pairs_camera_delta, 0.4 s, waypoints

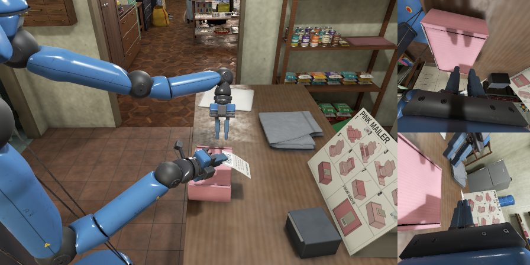R 78 86 925, 74 -15 66, 34 -77 -55, 0. L 88 14 1059, -3 100 0, 99 3 -13, 22. Base. Camera 1571, -2 -83 -56

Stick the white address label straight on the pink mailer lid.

R: position x=-74 y=-33 z=+56 rotation rx=+0.3 ry=+2.2 rz=+3.5 grip=+1 | L: position x=+0 y=+0 z=+0 | base forward=+0 left=+0 turn_left=+0.0
